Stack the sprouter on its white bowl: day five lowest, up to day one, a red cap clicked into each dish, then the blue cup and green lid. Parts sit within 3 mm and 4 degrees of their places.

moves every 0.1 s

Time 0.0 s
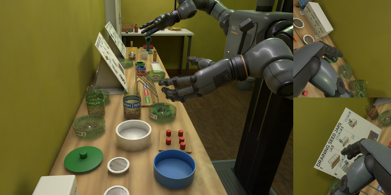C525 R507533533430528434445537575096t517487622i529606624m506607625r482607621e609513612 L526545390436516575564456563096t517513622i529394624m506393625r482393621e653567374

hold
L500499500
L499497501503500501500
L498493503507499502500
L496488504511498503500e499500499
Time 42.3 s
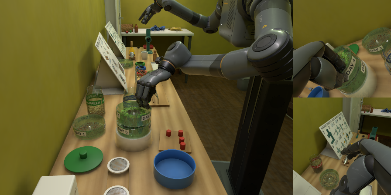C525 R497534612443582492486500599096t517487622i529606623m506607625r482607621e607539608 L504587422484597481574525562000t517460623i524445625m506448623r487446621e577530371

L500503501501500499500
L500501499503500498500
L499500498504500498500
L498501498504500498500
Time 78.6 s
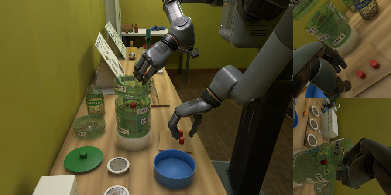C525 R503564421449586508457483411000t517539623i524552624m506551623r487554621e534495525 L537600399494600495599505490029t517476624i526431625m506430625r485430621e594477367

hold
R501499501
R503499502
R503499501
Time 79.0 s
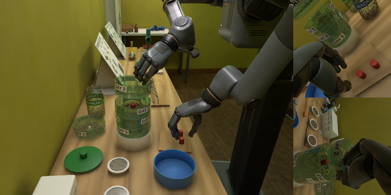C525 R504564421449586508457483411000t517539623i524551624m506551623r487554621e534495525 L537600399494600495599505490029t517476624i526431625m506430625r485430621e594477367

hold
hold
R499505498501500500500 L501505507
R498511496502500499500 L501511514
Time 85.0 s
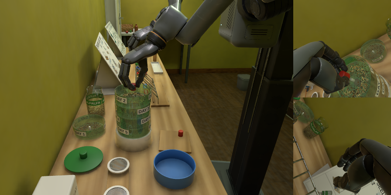C525 R493562510468593520418483446023t517527624i525566625m506567625r486567621e553488596 L495564411497600493595505530010t517466623i525440624m506439624r487444621e578461379

L501511502t502490497m500504499
L501509501i500506498r500501500
L500509500
L500509500t501492498
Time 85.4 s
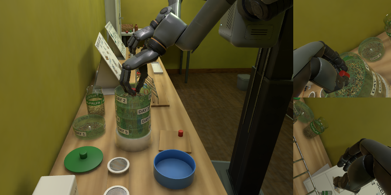C525 R494562510468593519418483446023t517527624i525566625m506567625r486567621e553488596 L495568411496600493595506530009t517465623i525440624m506439624r487444621e575462379

L500508499t500496499i500502499m500502499
Lt500499500i500499500m500499500r500499500
Lt500501500i500498501m500498501r500498500
R499500499 Lt500501500i500498501m500497501r500497500
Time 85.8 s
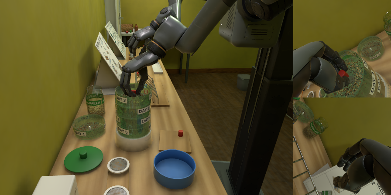C525 R493562510468593519417483446023t517527624i525566625m506567625r486567621e553488596 L495570411497600493595505530011t517466623i525439624m506438624r487444621e574463379

Lt500502500i500498500m500497500r500497500
Lt500502500i500498500r500497500
L501499501
Lt500502500r499494500
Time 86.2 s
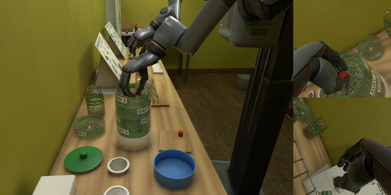C525 R493562510468593519418483446023t517527624i525566625m506567625r486567621e553488596 L496570411496600493595505530016t517468623i525436625m506435624r486440621e574463379

Lt500502500i500499500
L500499500
L500495500
L500489500t500501500
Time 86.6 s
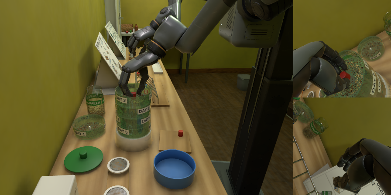C525 R493562510468593520418483446023t517527624i525566625m506567625r486567621e553488596 L495569411496600493595506530018t517470623i525436625m506435624r486435621e575463379

L500488500t500496500i500505500m500505500r500505500
L500493500
L500498499i499505500m500505500
Lt500497500i499506500m500505500r500505500
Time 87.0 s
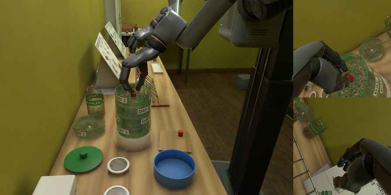C525 R493562510468593519418483446023t517527624i525566625m506567625r486567621e553488596 L495566411496600493595505530011t517467623i525440625m506439625r486439621e577462378

Lt500497500i499505500m500505500r500505500
Li499506500m500505500r500505500
Lt500497501i500505500m500505500r500505500
L500501500t500497501m500505500r500504500
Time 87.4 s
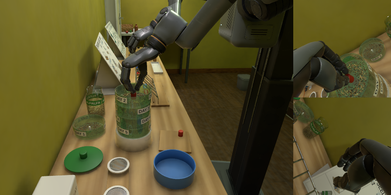C525 R493562510468593520418483446023t517527624i525566625m506567625r486567621e553488596 L495566411497600493595505530002t517464623i524446625m506445625r487445621e577462378

L500504500t500496500r500503500
L500507500i500502499m500501499
L500509500t501488496i499507497m500503498
L501510500t502485494i499510496m500503498r500505500
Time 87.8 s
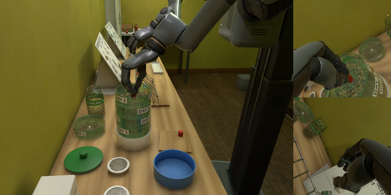C525 R493562510468593519418482446023t517527624i525566625m506567625r486567621e553488596 L495567411496600493595506530000t517461624i524448625m506450623r487448621e575463379

L502512499t501491497i499507498m500501500
L502514498
L502514497
L502514497t502491497i499508497m500501501
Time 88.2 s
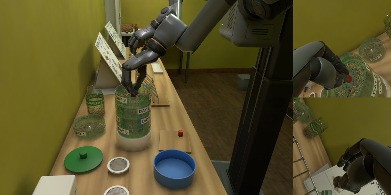C525 R494561510467593519418482446023t517527624i525566625m506567625r486567621e553488595 L495568411495600493595507530000t516459623i524449625m506450622r487453621e574463379

hold
Lt502489497i499509497
Lt502488496m500502501
L502512497t502490496i499507497m500500501r500498500
L501506497t502498498i500497500m500495501r499493500
L501502498t501503500i501493501m500493502r499492500
